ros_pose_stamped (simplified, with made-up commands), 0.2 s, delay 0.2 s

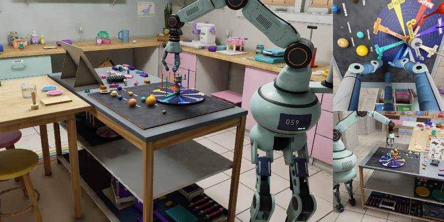R -299 -571 959, 0 -5 -100, -9 99 -5, 30, tips 0 -24 147, 20 12 146, -20 11 146. Base. Camera 1434 -592 1331, -94 0 -34, -1 100 2
pose: {position: {x: -0.2989, y: -0.5706, z: 0.9591}, orientation: {x: 0.047, y: -0.999, z: 0.025, w: 0.003}}
gripper: {position: 0.0304}
thumb: {thumb_x: 0.0000, thumb_y: -0.0235, thumb_z: 0.1470}
index: {index_x: 0.0202, index_y: 0.0119, index_z: 0.1465}
middle: {middle_x: -0.0197, middle_y: 0.0114, middle_z: 0.1465}
base: {forward: 0.0000, left: 0.0000, turn_left: 0.000}

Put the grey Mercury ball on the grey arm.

pose: {position: {x: -0.2068, y: -0.5833, z: 0.9333}, orientation: {x: 0.055, y: -0.998, z: 0.013, w: 0.000}}
gripper: {position: 0.0303}
thumb: {thumb_x: 0.0000, thumb_y: -0.0240, thumb_z: 0.1471}
index: {index_x: 0.0208, index_y: 0.0125, index_z: 0.1466}
middle: {middle_x: -0.0203, middle_y: 0.0121, middle_z: 0.1467}
